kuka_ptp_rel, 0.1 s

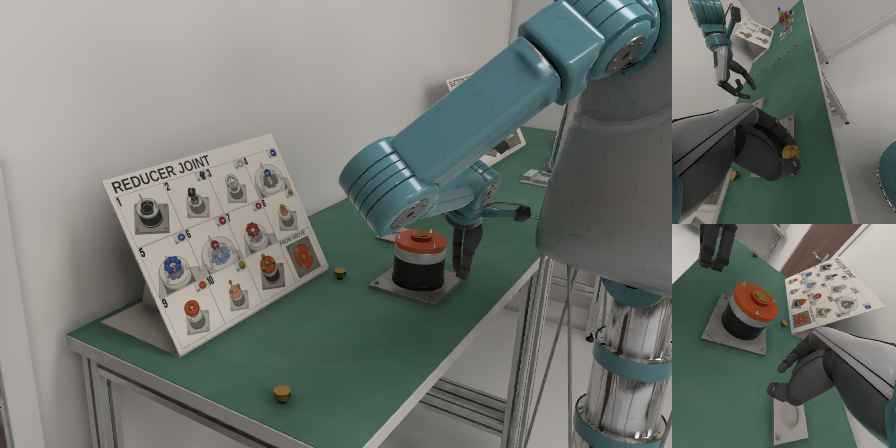R joints 92 14 -145 71 7 19 84, 491 -80 104, 0 0 -100, 25 97 0, 10, tips 16 29 124, 15 65 126, 7 43 74. L joints 35 48 -85 125 13 -52 42, 286 92 90, 0 0 -100, -68 73 0, 18, tips 16 -29 124, 24 -63 125, 6 -62 125. Torso joints 469. Base. Camera -364 1022 589, 68 -64 -36, -68 -73 3

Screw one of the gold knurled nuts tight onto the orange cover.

R: GRIP(10.6)
L: PTP_REL {A1 2.58, A2 -0.59, A3 0.97, A4 -0.02, A5 3.71, A6 -1.16, A7 -1.13}
L: GRIP(3.3)
